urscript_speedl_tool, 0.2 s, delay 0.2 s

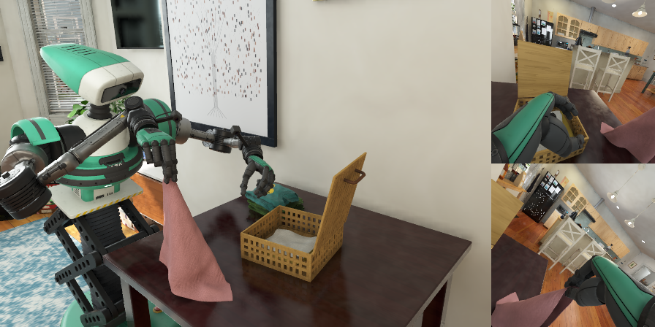R -189 315 854, 18 90 -39, 52 -42 -74, 0, tips 16 40 125, 24 51 126, 6 47 126, -11 43 56, -22 42 51. L 4 436 1041, -38 61 -69, -79 16 59, 36, tips 15 -21 124, 24 -72 125, 7 -72 125, -10 -40 66, -22 -39 60. Camera 1352, -1 32 95, 100 3 0

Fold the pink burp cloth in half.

speedl(in_tool([0.037, 0.026, -0.090, 0.12, -0.24, 0.37]), a=5) # right
rq_move(253) # right
set_thumb([0.000, 0.000, 0.000]) # right
set_index([0.000, 0.000, 0.000]) # right
set_middle([0.000, 0.000, 0.000]) # right
set_ring([0.000, 0.000, 0.000]) # right
set_little([0.000, 0.000, 0.000]) # right
speedl(in_tool([0.018, 0.018, 0.018, 0.12, 0.20, -0.08]), a=5) # left
rq_move(159) # left
set_thumb([0.000, 0.000, 0.000]) # left
set_index([0.000, 0.000, 0.000]) # left
set_middle([0.000, 0.000, 0.000]) # left
set_ring([0.000, 0.000, 0.000]) # left
set_little([0.000, 0.000, 0.000]) # left
